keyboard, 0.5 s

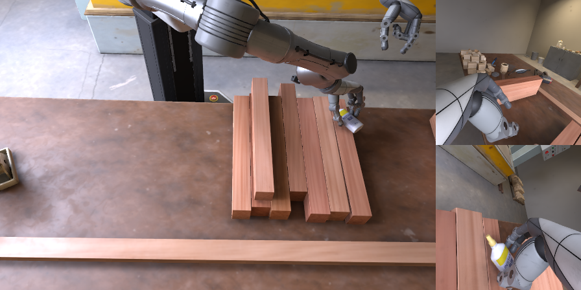R 388 818 658, 30 87 -40, 80 0 60, 47, tips 13 19 134, 25 82 136, 7 82 135, -11 44 71. L 481 633 752, -21 70 -68, -95 1 30, 17, tips 15 -27 134, 17 -74 136, 7 -47 80, -11 -44 72. Camera 899, 0 83 56, 100 0 0

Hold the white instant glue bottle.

R> f1 s1 x16 thumb 1 6 0 index 0 -9 0 middle 0 -8 0 L> x1
